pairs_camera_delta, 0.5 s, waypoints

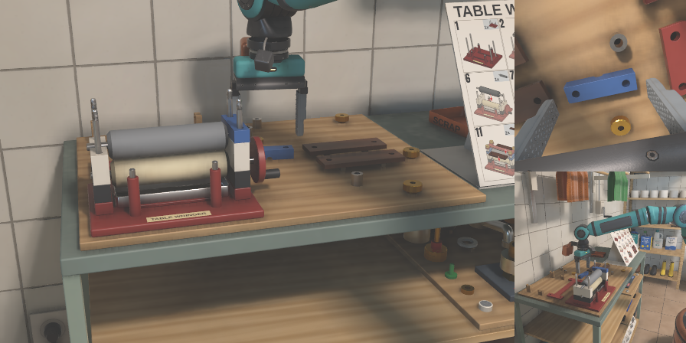R 19 -71 1117, 0 94 35, -99 5 -12, 94. Camera 1149, -1 -94 -35

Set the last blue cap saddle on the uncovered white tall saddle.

position x=+0 y=+32 z=+12
